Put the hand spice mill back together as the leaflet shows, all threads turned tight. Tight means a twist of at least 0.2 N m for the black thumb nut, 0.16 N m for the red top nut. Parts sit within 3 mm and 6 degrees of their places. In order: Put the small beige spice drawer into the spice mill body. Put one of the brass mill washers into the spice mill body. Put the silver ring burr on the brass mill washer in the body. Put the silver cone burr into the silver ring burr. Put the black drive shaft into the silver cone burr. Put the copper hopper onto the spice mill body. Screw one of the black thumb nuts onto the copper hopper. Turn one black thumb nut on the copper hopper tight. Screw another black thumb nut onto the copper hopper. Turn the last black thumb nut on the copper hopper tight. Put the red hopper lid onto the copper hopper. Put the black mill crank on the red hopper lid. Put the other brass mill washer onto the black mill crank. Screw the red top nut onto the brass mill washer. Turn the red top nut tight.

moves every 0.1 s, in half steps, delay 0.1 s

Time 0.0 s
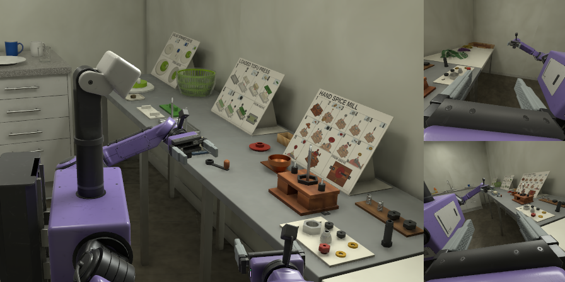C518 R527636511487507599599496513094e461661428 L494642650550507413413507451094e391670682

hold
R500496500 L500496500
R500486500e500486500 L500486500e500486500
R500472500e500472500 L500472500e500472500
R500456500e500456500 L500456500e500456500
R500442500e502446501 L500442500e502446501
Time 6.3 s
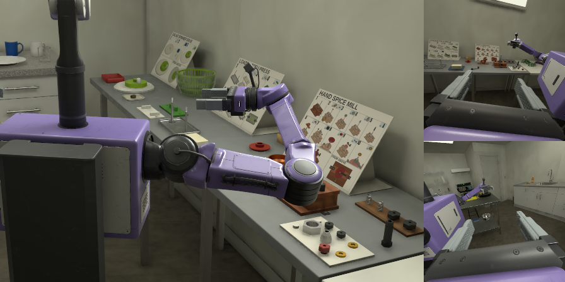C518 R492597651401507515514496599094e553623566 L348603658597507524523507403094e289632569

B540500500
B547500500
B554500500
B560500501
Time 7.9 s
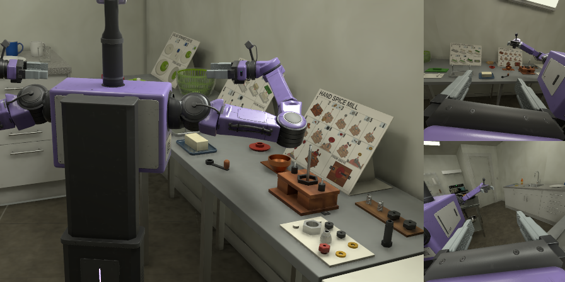C518 R498598753401507514514496599094e560623664 L355604760597507524524506403094e296632666

B555500500
B548500501
B541500500
B533500500
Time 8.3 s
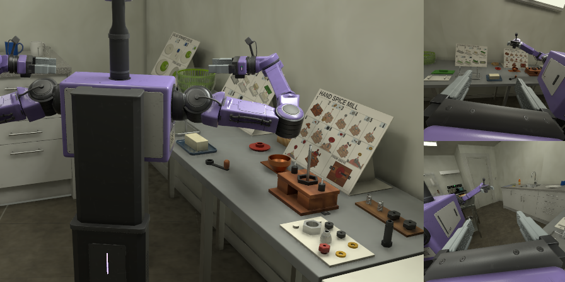C518 R500598775401507514514496599094e562623686 L356604782597507524524506403094e298632688

B525500500
B516500500
hold
hold
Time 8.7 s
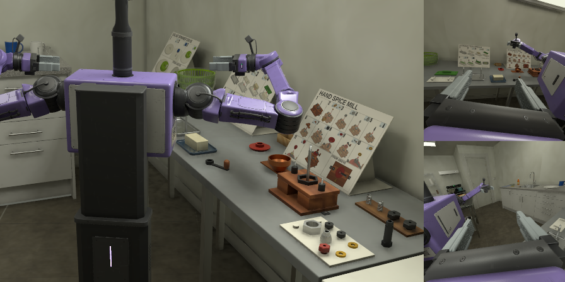C518 R500598784401507514514496599094e562623697 L357604791597507524524506403094e299632699

hold
hold
hold
hold
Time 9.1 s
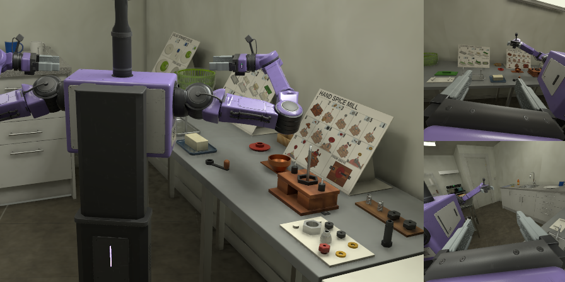C518 R500597783401507514514496599094e562623697 L357604790597507524524507403094e299632699

hold
hold
R504504502501504498460
R510510510499510497460
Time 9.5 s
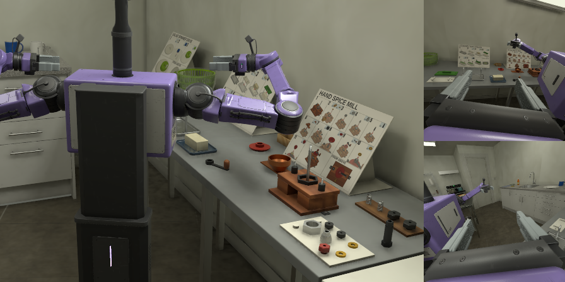C518 R500597783401507514514496599091e562623697 L357604790597507524524507403094e299632699

R520520522498522492468
R532530533497536489500
R548544546495552484500
R562556558492564480500
